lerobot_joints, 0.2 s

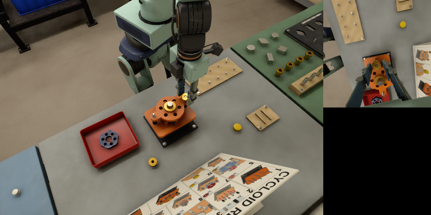R joints 11 17 -23 129 12 35 -121, 338 -192 134, 1 -1 -100, 98 -20 1, 38. Torso joints 422. Base. Camera 566 -515 682, -39 36 -85, 73 69 -4
{"j1.pos": 11.4, "j2.pos": 17.5, "j3.pos": -22.7, "j4.pos": 129.2, "j5.pos": 11.7, "j6.pos": 34.6, "j7.pos": -121.1, "grip.pos": 27, "t1.pos": 422.0, "forward.pos": 0.0, "left.pos": 0.0, "turn_left.pos": 0.0}

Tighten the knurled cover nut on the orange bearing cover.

{"j1.pos": 11.5, "j2.pos": 17.5, "j3.pos": -22.7, "j4.pos": 129.2, "j5.pos": 11.9, "j6.pos": 34.6, "j7.pos": -121.0, "grip.pos": 27, "t1.pos": 422.0, "forward.pos": 0.0, "left.pos": 0.0, "turn_left.pos": 0.0}
